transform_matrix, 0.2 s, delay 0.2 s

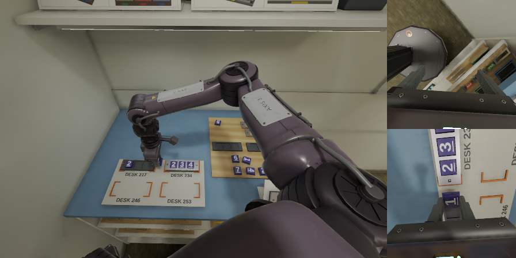R 511 -127 64, -1 0 -100, -81 58 0, 32. L 240 121 30, 7 10 -99, 99 7 7, 110. Base. Head -34 46. Camera 120 -46 642, 57 -39 -72, -57 -82 0
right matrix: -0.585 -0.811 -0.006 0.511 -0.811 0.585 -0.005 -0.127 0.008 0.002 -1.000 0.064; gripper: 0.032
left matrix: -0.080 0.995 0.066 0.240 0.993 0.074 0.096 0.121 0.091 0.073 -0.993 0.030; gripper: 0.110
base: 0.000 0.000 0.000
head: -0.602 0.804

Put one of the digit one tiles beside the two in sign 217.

right matrix: -0.584 -0.812 -0.001 0.564 -0.812 0.584 -0.002 -0.055 0.003 0.000 -1.000 0.057; gripper: 0.000
left matrix: -0.080 0.995 0.065 0.241 0.993 0.074 0.096 0.122 0.091 0.072 -0.993 0.030
